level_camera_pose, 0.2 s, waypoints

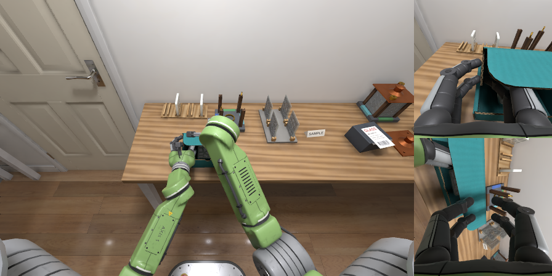R 30 530 436, 0 76 65, 1 -65 76, 31, tips 18 -23 147, 18 23 146, -18 24 147, -18 -23 147. L -93 608 463, -3 28 96, 100 -3 4, 3, tips 18 8 147, 18 -10 146, -18 -11 147, -18 9 146. Base. Head 0 52. Camera 1550, 0 78 62, 100 0 0
R507633359500576565501435576031t500500500i500500500m500500500r500500500 L477652366497528596600497504003t500500500i500500500m500500500r500500500 B500500500 E500500

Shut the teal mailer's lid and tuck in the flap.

R508633359500576565501435576032t500499500m500500499r500501500 L477652366497528596600496504020t500512499i500491500m500491499r500509500
